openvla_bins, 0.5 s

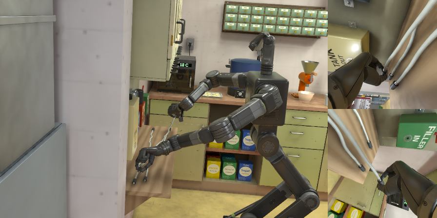R 77 51 2526, 19 43 88, -95 -14 28, 5, tips 15 33 124, 16 60 125, 7 45 62, -11 43 56, -22 42 51. L -113 287 1799, -38 79 -48, 91 41 -3, 3, tips 15 -34 124, 16 -61 125, 7 -45 62, -10 -43 56, -22 -42 51. Base. Camera 794, 6 -97 -25

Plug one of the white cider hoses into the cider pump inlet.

126 171 141 110 127 134 0 129 132 126 129 124 126 128 128 128 128 128 128 128 128 128 123 141 126 133 130 124 0 128 128 128 128 128 128 128 128 128 128 128 128 128 128 128 128 128 128
